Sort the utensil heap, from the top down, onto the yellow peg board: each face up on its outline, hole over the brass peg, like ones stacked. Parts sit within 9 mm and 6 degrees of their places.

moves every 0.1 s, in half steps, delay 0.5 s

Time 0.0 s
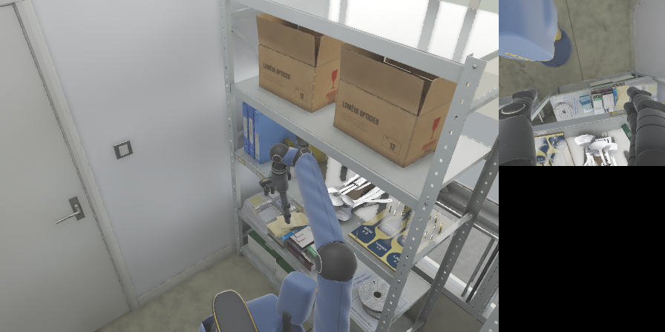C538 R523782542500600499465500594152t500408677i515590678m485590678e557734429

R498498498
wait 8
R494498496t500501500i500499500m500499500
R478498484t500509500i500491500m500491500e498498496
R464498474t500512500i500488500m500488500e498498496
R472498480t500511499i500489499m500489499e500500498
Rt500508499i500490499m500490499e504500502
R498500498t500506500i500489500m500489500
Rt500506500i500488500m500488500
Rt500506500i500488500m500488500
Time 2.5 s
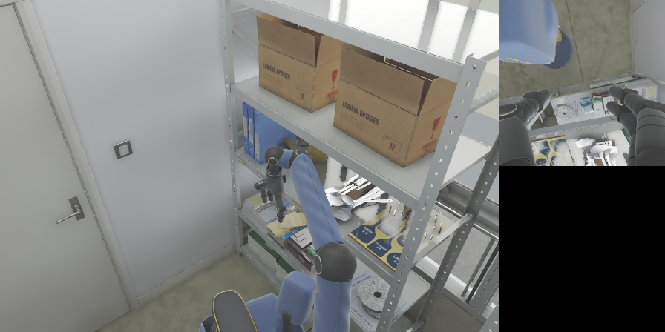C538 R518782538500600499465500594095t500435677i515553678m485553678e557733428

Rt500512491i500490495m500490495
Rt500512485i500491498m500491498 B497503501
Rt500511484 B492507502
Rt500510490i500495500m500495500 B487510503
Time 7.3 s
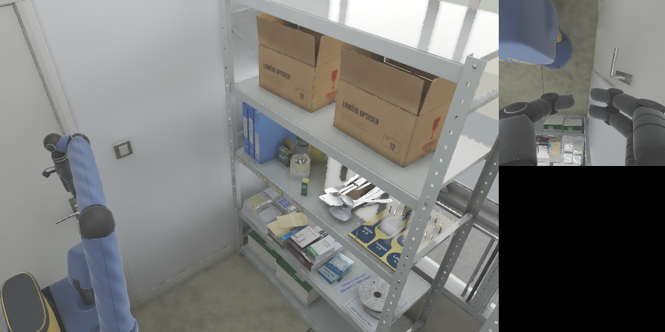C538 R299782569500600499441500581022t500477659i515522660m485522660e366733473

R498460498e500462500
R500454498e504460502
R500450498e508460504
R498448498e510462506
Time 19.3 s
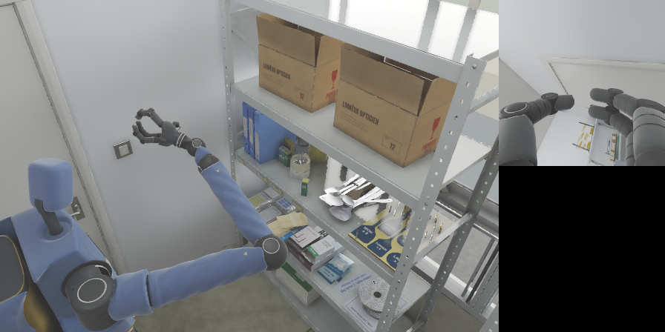C538 R385701580411464529463593504022t500477659i515522660m485522660e510765457

R534572492472510514500e498572434
R534578490472512514500e496572428
R534578488474514512500e492566428
R536580484476516510500e490560422
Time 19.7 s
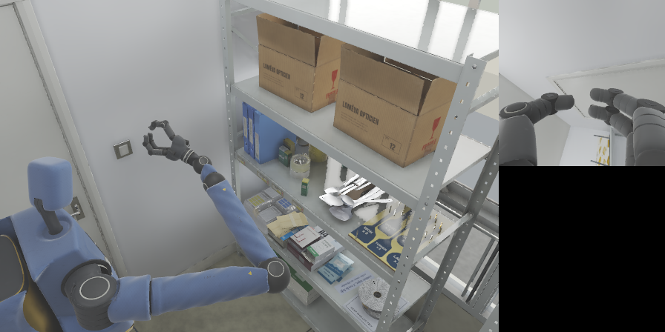C538 R393714580417461540453588489022t500477659i515522660m485522660e511778449

R538584482476518510500e488558414
R544584484478520510500e484554416
R548582486482522508500e482550418
R552580488484524506500e480548420
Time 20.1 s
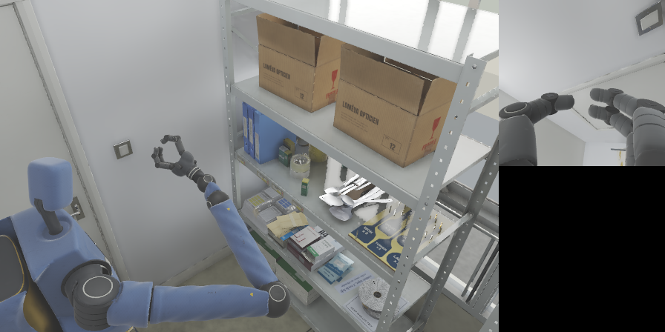C538 R403733579427463557441576474022t500477659i515522660m485522660e510797432

R556578492486526506500e476546426
R558576496488526506500e474544432
R562576498488528506500e474542436
R566576498488528506500e472540442
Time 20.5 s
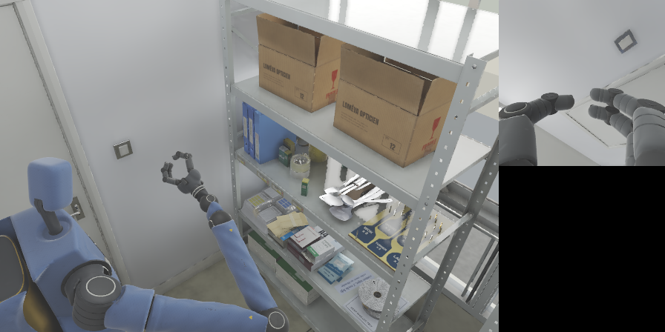C538 R413751576439468572431567471022t500477659i515522660m485522660e507809415

R564574498490528506500
R566576498490528506500
R564580496490528506500
R562582492488528506500e466540452
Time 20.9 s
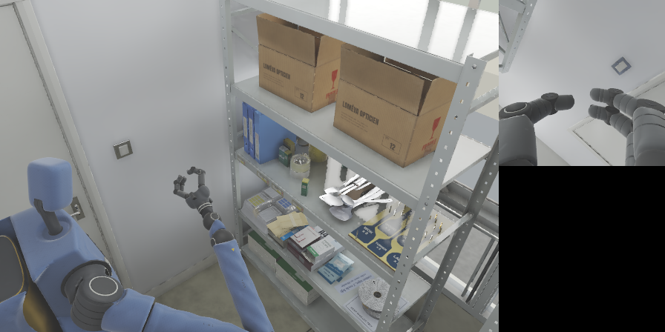C538 R425766575453473584424561477022t500477659i515522660m485522660e503817404

R560584486488528506500e464540454
R558586482486526506500e466534454
R554588480486526506500
R552588476486526504500
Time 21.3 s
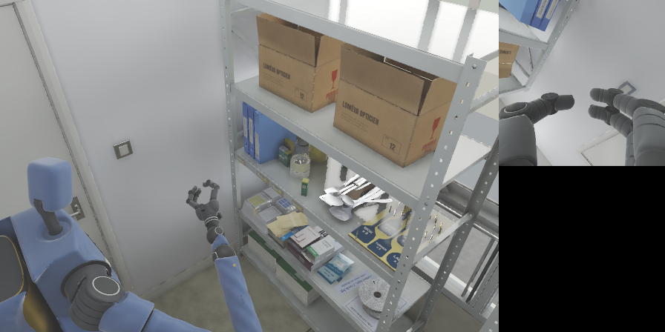C538 R442786575475479595417556490022t500477659i515522660m485522660e497827391

R548590472484524504500
R544590468484524504500
R540590464482524504500e466524458
R540590460482524504500e464522458
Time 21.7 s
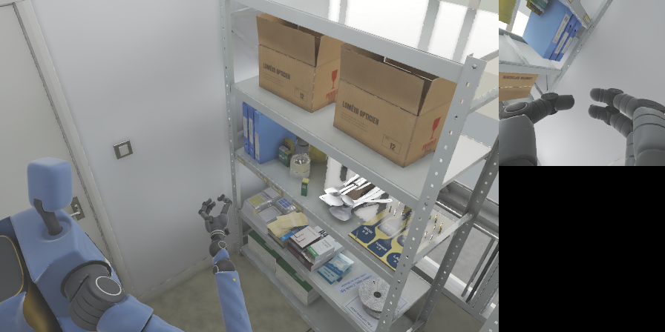C538 R455803572492487599415552500022t500477659i515522660m485522660e491833383

R540588458482524504500e468518460
R540586456482524502500e470516464
R542586452480524502500e470516466
R548580448480528504500e470516468
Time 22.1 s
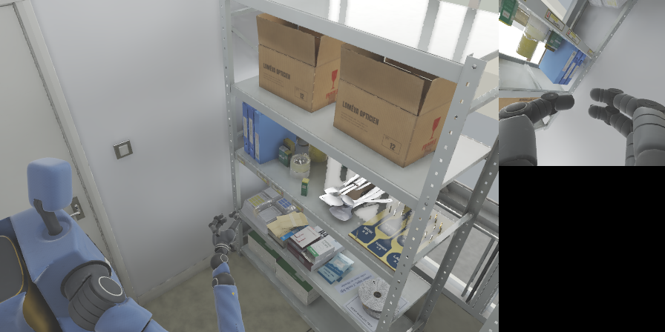C538 R468826565512500599414550511022t500477659i515522660m485522660e483839372

R556572444480534506500e470518476
R562558446480536506500e474522488
R564536456482536506500e480524500
R562520462486536506500
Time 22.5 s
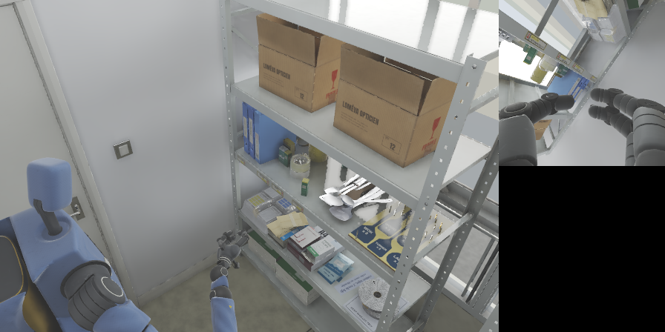C538 R478846555529513595415550519022t500477659i515522660m485522660e476843364

R558506466490534506500
R554500470492532508500
R550494472494532510500e492524526
R546492472494532510500e492528528
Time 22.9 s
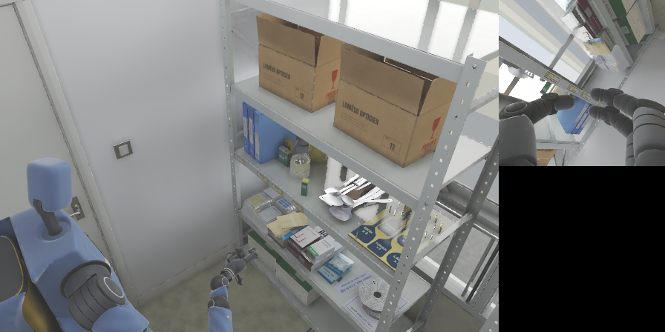C538 R491860544546526585418550529022t500477659i515522660m485522660e472846361

R540492474494530510500e496524530
R536490474496528512500e496522530
R528492474496526512500e496520528
R524492474496524512500e498518528
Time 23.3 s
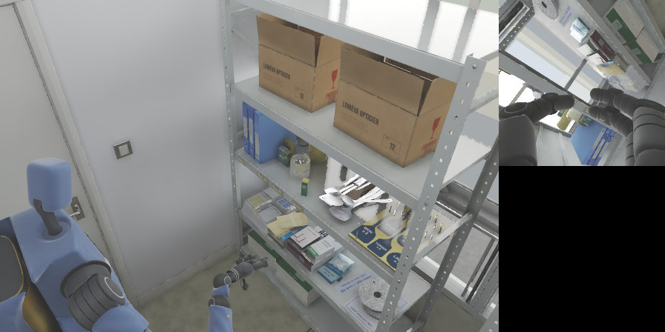C538 R504864536563536569424549544022t500477659i515522660m485522660e469850363

R520494476496524512500e498516528
R516496478498522514500
R510498478498522514500
R506500478498520514500
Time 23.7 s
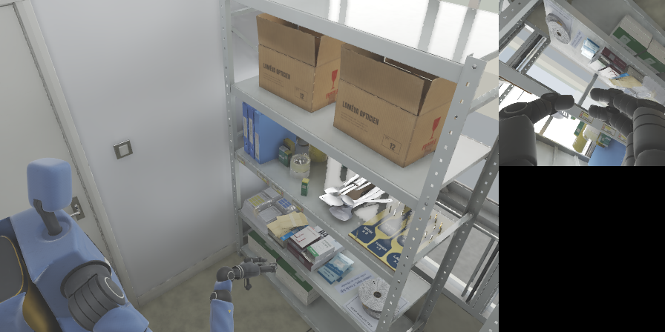C538 R515864528573545551432543559022t500477659i515522660m485522660e467856370

R506498480498518514500
R498504482498516516500e490524528
R498500484498516514500e506504524
R496502486498514514500e500510522
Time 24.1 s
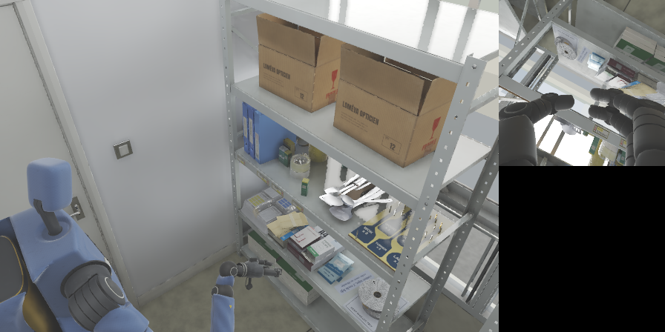C538 R519864523575553540437539567022t500477659i515522660m485522660e465860374

R494502486496514514500e498510518
R492502486498512514500e494514518
R492502488500512512500e492514518
R490502490500510512500e490516518
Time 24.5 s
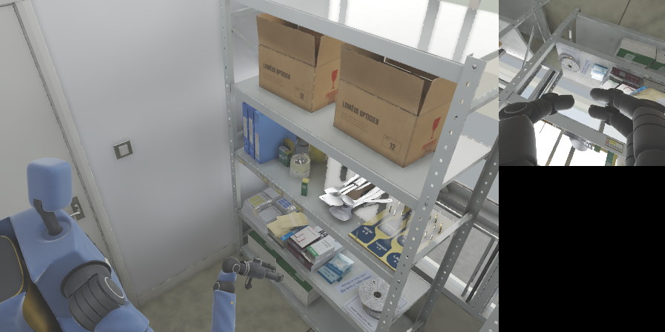C538 R521866517572563529442532575022t500477659i515522660m485522660e466862379

R490502492498508510500e494512516
R490502494498508510500e492512516
R490502494498508510500e492512516
R490500494500506510500e492512514
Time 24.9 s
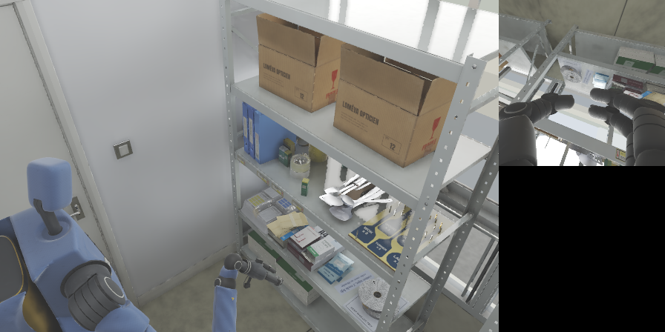C538 R520867513568570521446527580022t500477659i515522660m485522660e466864383

R490500494500506508500e492512512
R490500496500506506500e494510510
R490500498500504506500e494508510
R492498498500502506500
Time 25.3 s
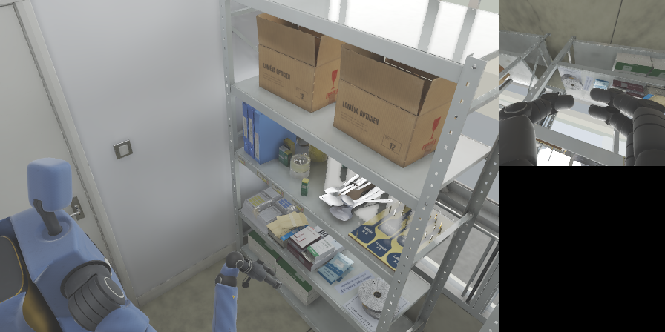C538 R518869511563576517449524583022t500477659i515522660m485522660e465865385

R494498498500502504500
R494498498498502504500
R494498498498502502500
hold
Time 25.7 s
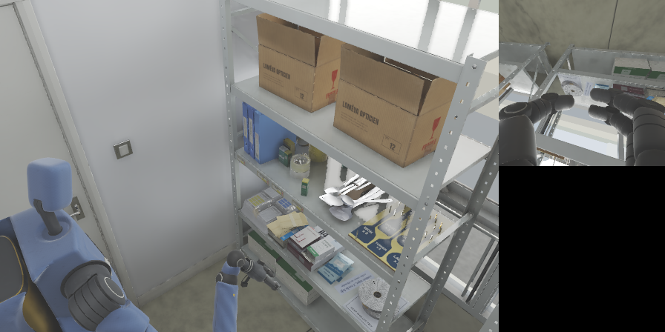C538 R517869510559579515451521585022t500477659i515522660m485522660e465866387

hold
hold
hold
R496496502
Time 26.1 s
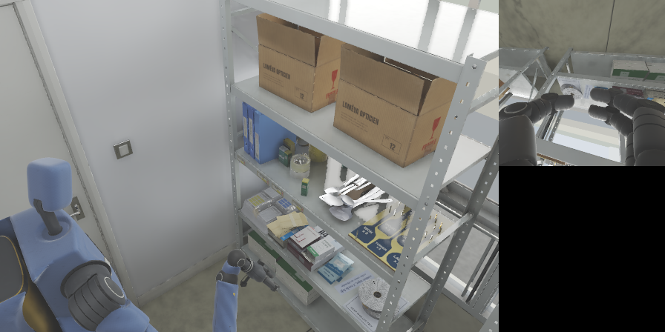C538 R516870509556582513452519586022t500477659i515522660m485522660e464867388

R496494504
R496494504
hold
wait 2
R496494500
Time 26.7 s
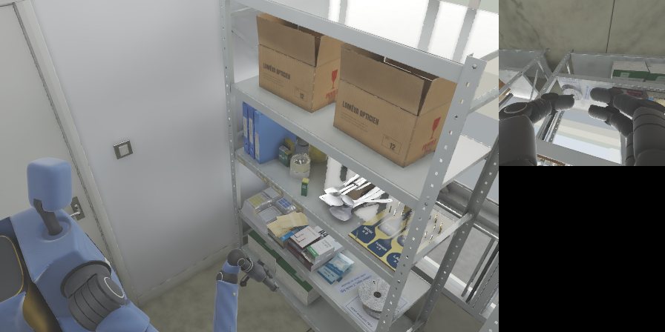C538 R515870510556582513452519586022t500477659i515522660m485522660e465866388

R496486500e494494502
R498474502e492482502
R498464502e492472504
R496458500e494468504
R496448500e498464504
R498448500e496464504
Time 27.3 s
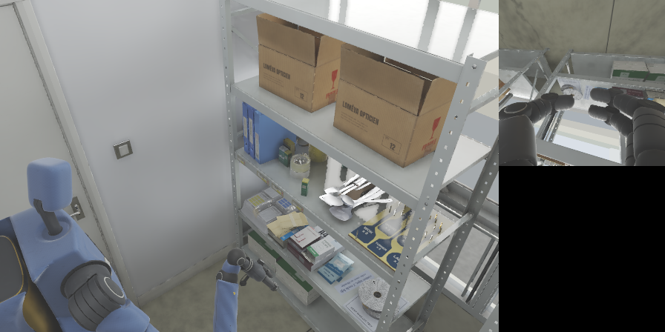C538 R515869510556582513452519586022t500477659i515522660m485522660e465866388

R498452500e496464504
R496458502e494466502
R496458502e492466502
R496456500e492466502
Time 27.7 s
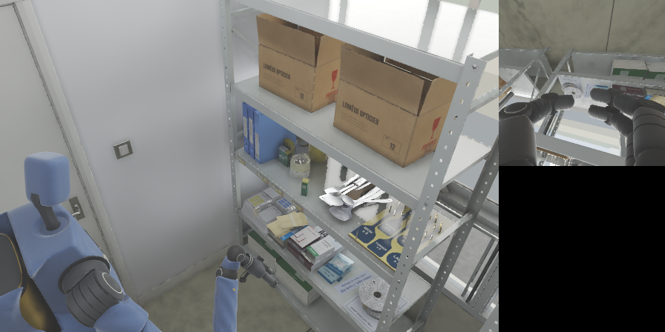C538 R515861510556582513452519586022t500477659i515522660m485522660e465857388

R496454500e494466502
R496458500e494466502
R498460500e494466502
R498458502e494466502
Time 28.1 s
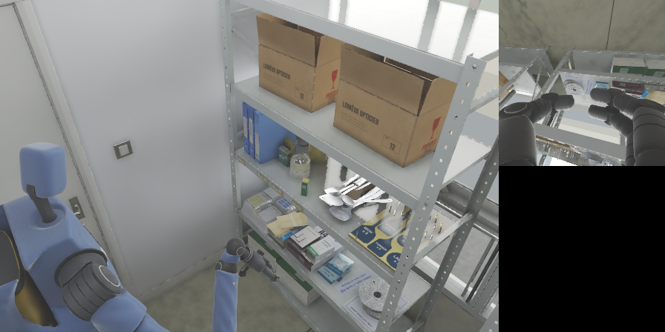C538 R515851510556582513452519586022t500477659i515522660m485522660e466848389

R496454502e494466504
R496456500e494466502
R496462500e492468502
R496460500e492468502
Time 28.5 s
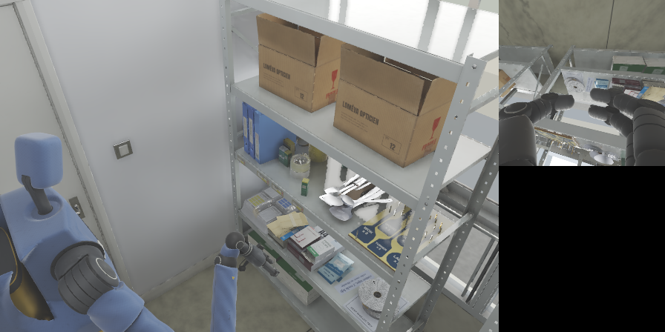C538 R515842510556582513452519586022t500477659i515522660m485522660e466839389

R496458502e492468502
R498456502e494466502
R498458500e494466502
R496458500e494468502
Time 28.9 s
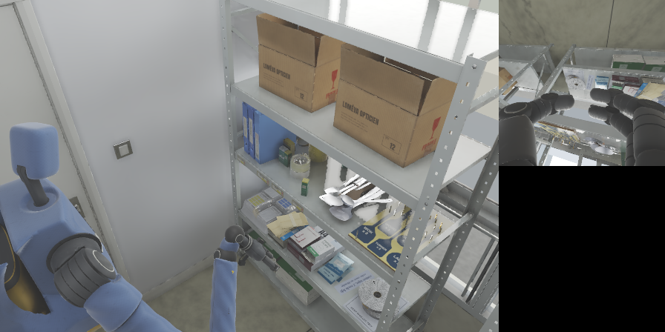C538 R515835510556582513452519586022t500477659i515522660m485522660e466833389

R496458500e494468502
R496460502e492468502
R496468502e488470500
R496480500e488480500
